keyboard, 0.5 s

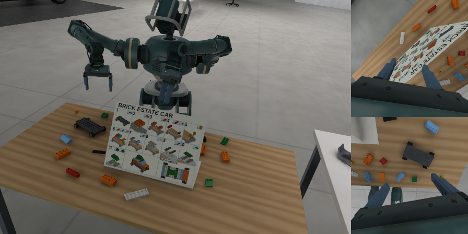R -353 590 1253, 0 100 0, -100 0 0, 110. L -11 488 981, -21 90 -37, -31 29 90, 68. Base. Camera 828, 4 50 86, 100 -7 0

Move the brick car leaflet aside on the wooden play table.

L> a5 f30 w49 k11 e30 j3 x30
